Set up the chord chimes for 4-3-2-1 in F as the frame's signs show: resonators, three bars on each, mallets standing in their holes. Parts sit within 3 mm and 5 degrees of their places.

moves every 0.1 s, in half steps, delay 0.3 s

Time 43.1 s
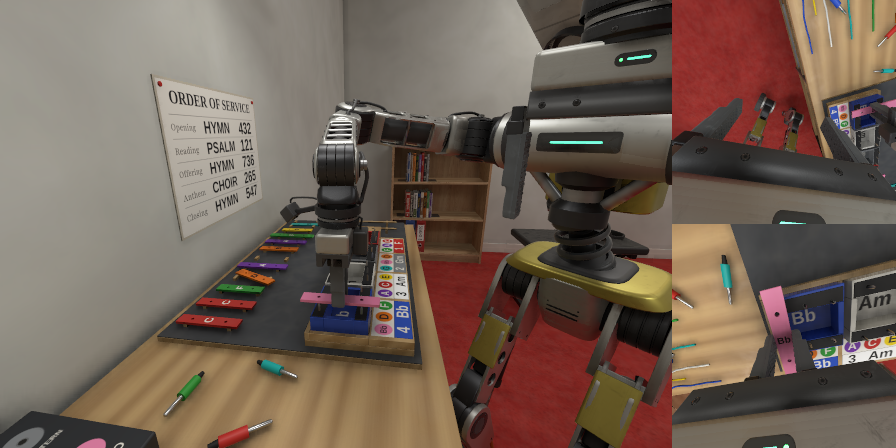C517 R500566359500600500518500598023e510495429 L551519306500600500426500567110e616478278

R500514500
R500512500500500500510
R500508500500500500504
hold
hold
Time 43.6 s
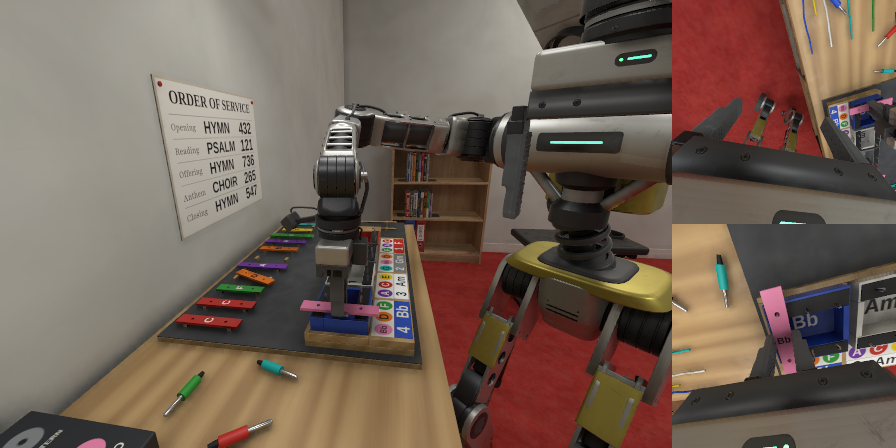C517 R500571359499600500518500598023e510497428 L551519306500600500426500567110e616478278

hold
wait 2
R500490500
R498480501
R488462504500500503500
R473452511501500504511
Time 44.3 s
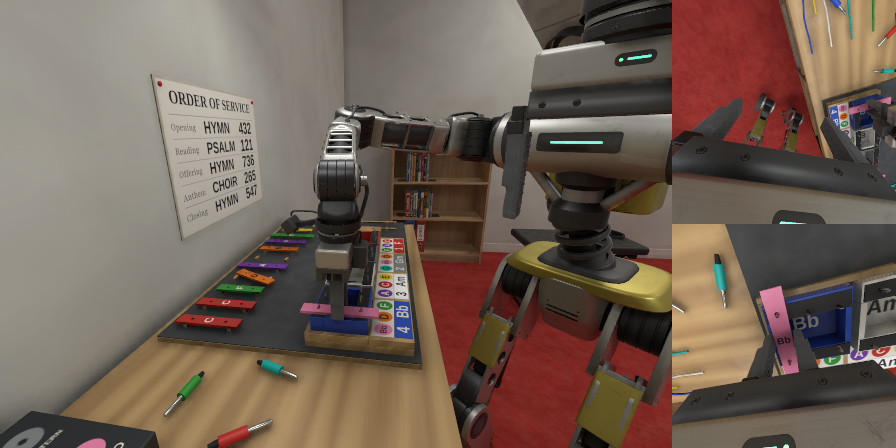C517 R500572359499600500518500598027e510498428 L551519306500600500426500567110e616478278

R445468524502500509500
R420492537503500513500
R406508539504500515500
R405516540504500515500e499508511
R405520540502498516500e499506508
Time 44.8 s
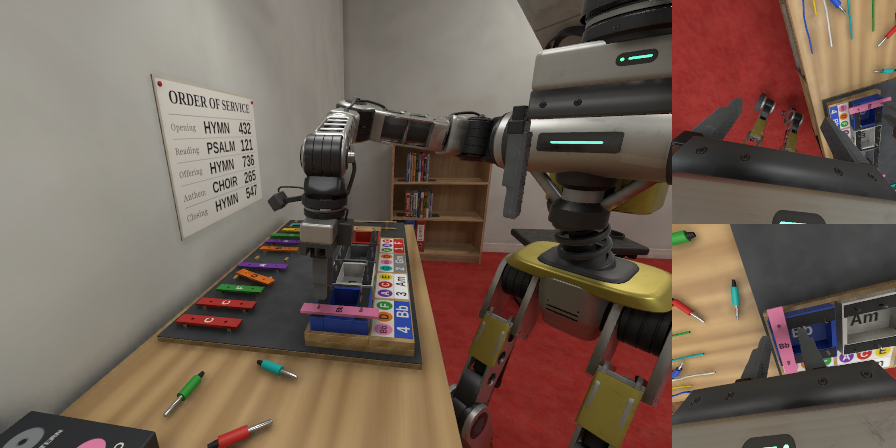C517 R491563363494600501518500598038e510494430 L552519306500600500426500567110e616478278

R403520542502500516500
R403520542502500516500
R406520542502500516500
R408520541502500516500
R412520537502500516500
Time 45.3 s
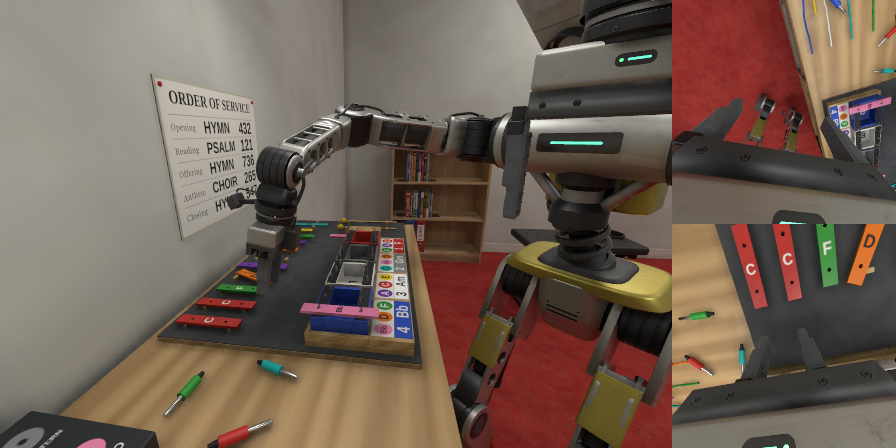C517 R467567373481598504518500598038e510496433 L551519306500600500426500567110e616478278

R431520528503500513500
R452518519502500509500
R476512508
hold
hold
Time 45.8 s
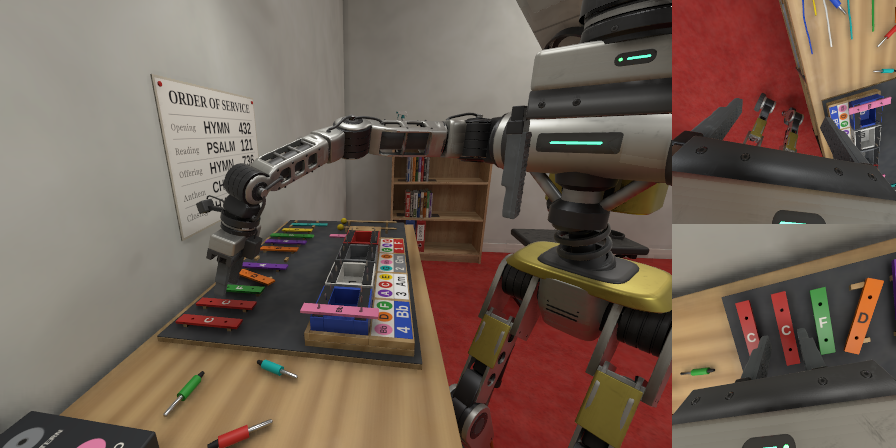C517 R444573384468595506518500598038e509503431 L551519306500600500426500567110e616478278

hold
hold
hold
R500516500
R500534500501500502500
R500536500
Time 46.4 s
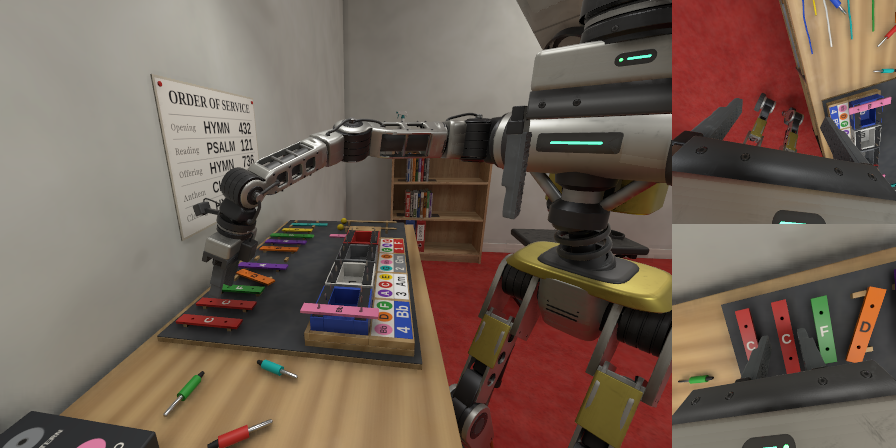C517 R441574385467594506518500598038e509504430 L551519306500600500426500567110e616478278

R500528500
R501516502
hold
hold
R500500500500500500462
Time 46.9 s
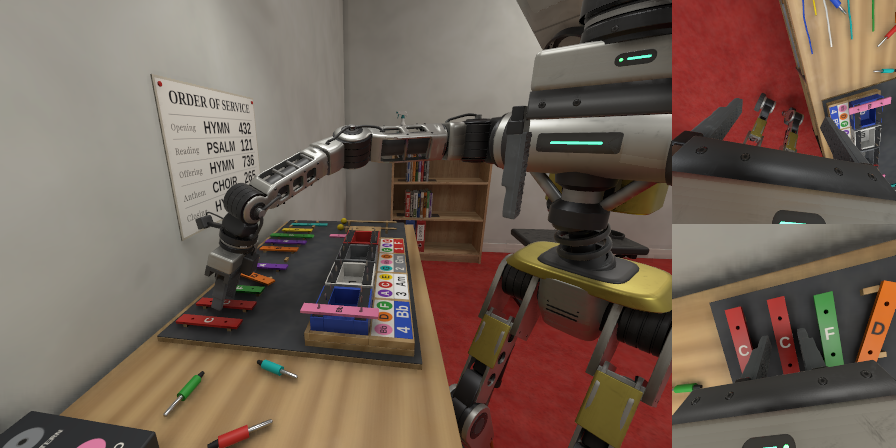C517 R441581385466594507518499598038e509508429 L551519306500600500426500567110e616478278

hold
hold
hold
hold
hold
R500492500
